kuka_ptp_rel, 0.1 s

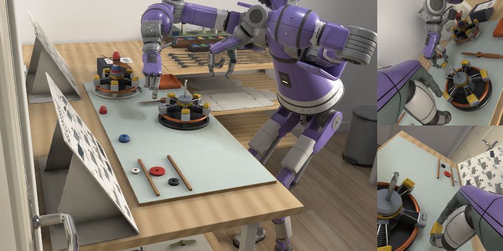R joints 137 45 -104 92 106 -48 -13, 591 -111 109, 1 0 -100, 57 82 1, 11, tips 15 29 124, 15 65 125, 7 45 63, -10 42 56. L joints 150 51 -95 121 99 -61 23, 462 70 214, 0 0 -100, -65 76 0, 18, tips 15 -25 125, 15 -70 126, 6 -44 74, -10 -40 66. Torso joints 310. Base. Camera 1420 1081 675, -58 -70 -43, -79 62 6

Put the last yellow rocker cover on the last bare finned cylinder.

R: PTP_REL {A1 -0.85, A2 -1.84, A3 0.59, A4 -1.71, A5 2.89, A6 -1.21, A7 -5.61}
R: GRIP(0.0)
L: PTP_REL {A1 -0.06, A2 0.02, A3 -0.05, A4 0.03, A5 -0.07, A6 0.06, A7 0.01}
L: GRIP(17.2)
